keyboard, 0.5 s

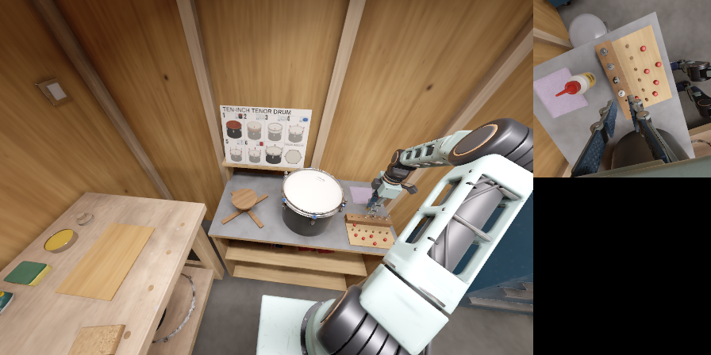R 480 678 476, -1 100 0, -24 -1 -97, 25. Base. Camera 808, 0 71 70, 100 0 0

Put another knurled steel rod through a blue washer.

> d6 f8 s2 q5
